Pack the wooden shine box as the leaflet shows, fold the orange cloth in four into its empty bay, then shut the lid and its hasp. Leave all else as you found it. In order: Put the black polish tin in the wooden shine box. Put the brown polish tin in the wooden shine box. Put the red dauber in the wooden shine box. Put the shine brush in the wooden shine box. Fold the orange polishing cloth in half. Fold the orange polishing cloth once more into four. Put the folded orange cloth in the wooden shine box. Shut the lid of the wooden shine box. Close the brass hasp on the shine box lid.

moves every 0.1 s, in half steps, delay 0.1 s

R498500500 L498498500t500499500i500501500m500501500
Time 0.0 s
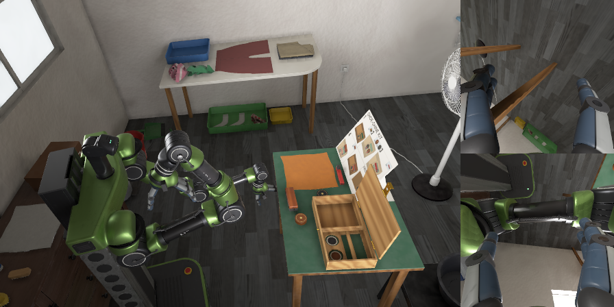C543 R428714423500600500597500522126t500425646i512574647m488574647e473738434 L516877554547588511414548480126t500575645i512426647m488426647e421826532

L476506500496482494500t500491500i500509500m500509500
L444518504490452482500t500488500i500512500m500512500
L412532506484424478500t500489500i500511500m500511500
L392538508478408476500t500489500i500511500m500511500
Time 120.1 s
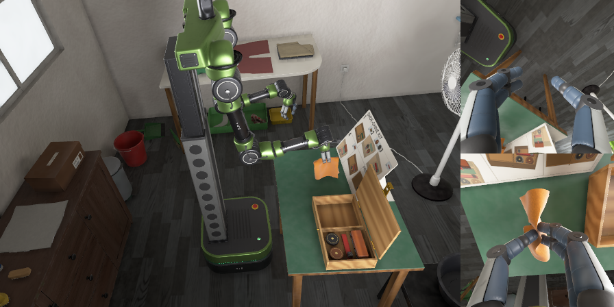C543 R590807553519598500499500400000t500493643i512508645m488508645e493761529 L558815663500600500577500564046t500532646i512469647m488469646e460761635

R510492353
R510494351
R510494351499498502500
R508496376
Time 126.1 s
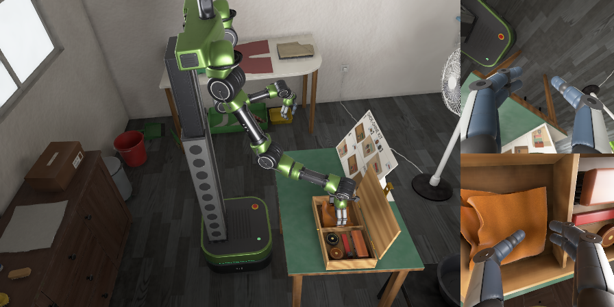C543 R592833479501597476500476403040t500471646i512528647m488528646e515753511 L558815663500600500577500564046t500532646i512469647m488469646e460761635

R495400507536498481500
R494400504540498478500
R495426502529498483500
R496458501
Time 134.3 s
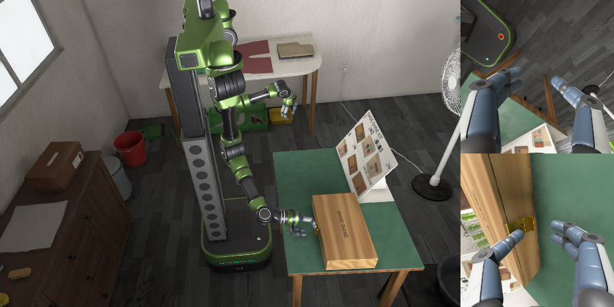C543 R554833468565576500424565500047t500467645i512531647m488531647e474762538 L558815663500600500577500564046t500532646i512469647m488469646e460761635

R460394500500500542500
R460390499500502542500
R462394499500502540500
R473422499500502530500
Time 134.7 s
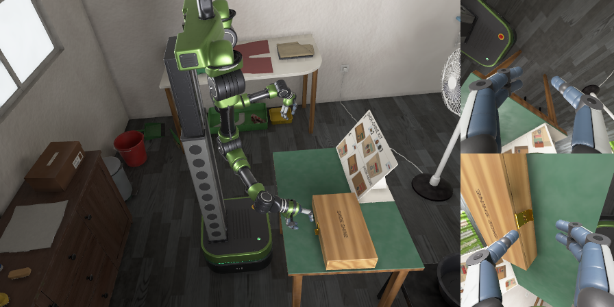C543 R547818468546589500411546499060t500461645i512537646m488538647e470760545 L558815663500600500577500564046t500532646i512469647m488469646e460761635

R484454498
hold
hold
hold
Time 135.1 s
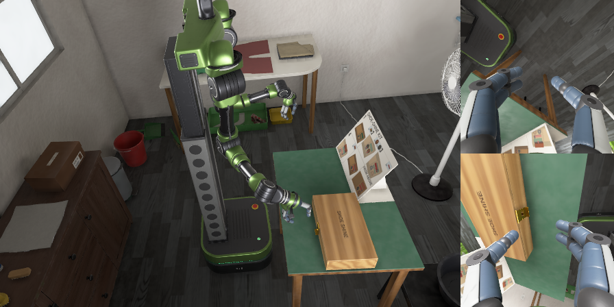C543 R544808468534594500406534500060t500461645i512538646m488538647e469760545 L558815663500600500577500564046t500532646i512469647m488469646e460761635

hold
hold
hold
R500500500
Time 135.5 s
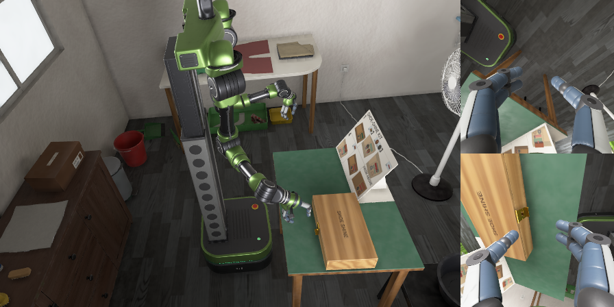C543 R544808468534594500406534500060t500461645i512538646m488538647e470760545 L558815663500600500577500564046t500532646i512469647m488469646e460761635

hold
hold
R500500500
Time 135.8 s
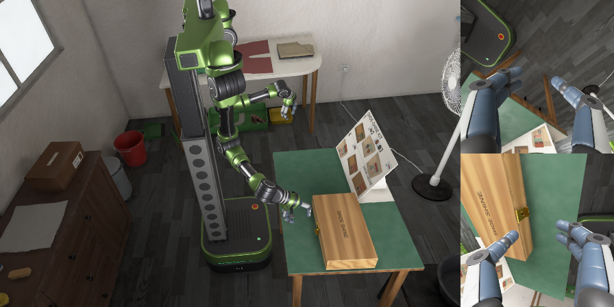C543 R544808468534594500406534500060t500461645i512538646m488538647e470760545 L558815663500600500577500564046t500532646i512469647m488469646e460761635

done
